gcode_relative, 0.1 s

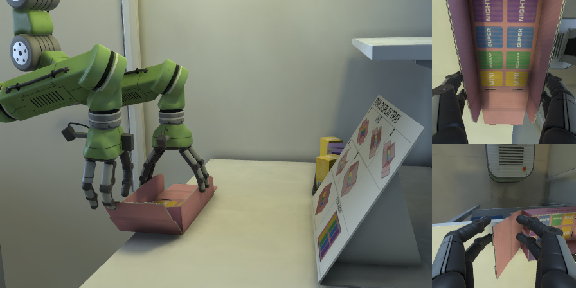R 445 -178 103, -8 14 -99, 2 99 14, 43, tips 18 -29 147, 18 30 147, -18 31 147, -18 -27 146. L 502 58 60, 0 0 -100, -100 2 0, 126, tips 19 74 146, 18 -74 146, -18 -73 146, -18 74 145. Base. Camera 868 -1043 405, -23 95 -21, 97 23 -2

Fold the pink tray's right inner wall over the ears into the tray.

T1 G91 G1 X4.9 Y-15.1 Z7.4 A0.1 B-0.6 C0.0 S43.1
T1 M100 (ring) 0.0 -1.3 0.5
T2 G91 G1 X0.0 Y0.0 Z0.0 A0.0 B0.0 C0.0 S117.0
T2 M100 (middle) 0.0 1.0 0.0
